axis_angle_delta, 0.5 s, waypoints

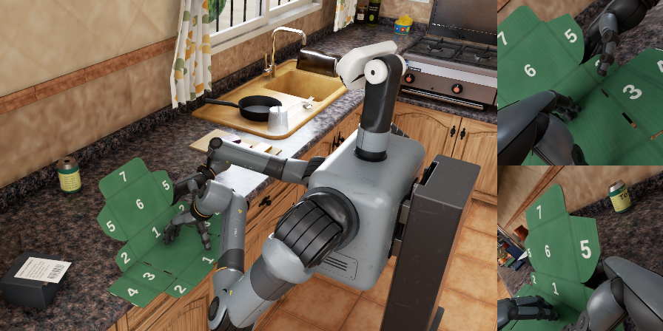R 626 -95 951, -44 80 -42, 90 38 -21, 63, tips 17 7 124, 27 88 124, 6 86 125, -16 80 121. L 529 -12 923, -6 -1 -100, -100 -4 6, 96, tips 17 13 122, 29 -106 123, 6 -104 125, -18 -107 121. Base. Camera -200 928 1866, 43 -75 -50, -85 -52 4

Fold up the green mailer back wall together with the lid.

right position: -0.7 0.6 -1.1; rotation: 0.28 -0.93 0.23 20.5; gripper: 6.3; thumb: 0.0 0.0 0.0; index: 0.0 -0.3 0.0; middle: 0.0 0.0 0.0; ring: 0.0 0.0 0.0
left position: -0.1 0.0 -1.0; rotation: -0.11 0.97 -0.19 2.3; thumb: 0.0 0.0 0.0; index: 0.0 0.0 0.1; middle: 0.0 -0.6 0.0; ring: 0.0 0.0 0.0
base: 0.0 0.0 0.0
